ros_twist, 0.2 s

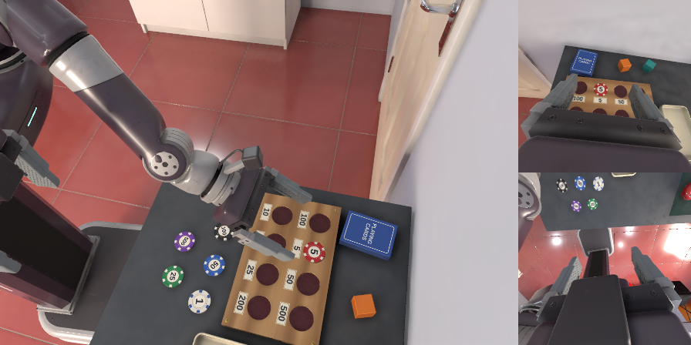R 314 -155 1100, 0 0 -100, 0 -100 0, 94. L 608 -47 905, 81 -17 -56, -20 -98 0, 94. Camera 626 -296 1466, -13 52 -85, 99 13 -7

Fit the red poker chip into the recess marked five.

right_twist: {linear: {x: 0.000, y: 0.000, z: 0.000}, angular: {x: 0.00, y: 0.00, z: 0.00}}
right_gripper: {position: 0.094}
left_twist: {linear: {x: -0.108, y: 0.024, z: 0.079}, angular: {x: 0.00, y: 0.00, z: 0.00}}
left_gripper: {position: 0.094}
